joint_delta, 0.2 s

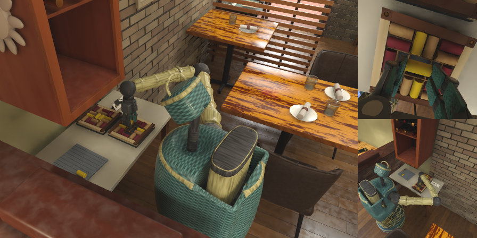R joints 104 57 86 126 -78 -92 63, 580 -199 84, 0 1 -100, 10 -99 -1, 48. Torso joints 407. Base. Camera -338 755 1202, 40 -66 -64, -83 -55 5

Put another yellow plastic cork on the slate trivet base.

R500503499501500500500491 B500500500
